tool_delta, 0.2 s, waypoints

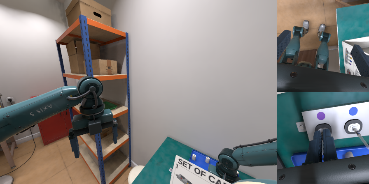R 385 577 308, 0 100 -1, -81 0 59, 4. L -142 260 267, 0 100 0, 88 0 47, 110. Base. Camera 631, 0 24 97, 100 0 0

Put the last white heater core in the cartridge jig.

R500500500500500500512 L500500500 B500500500
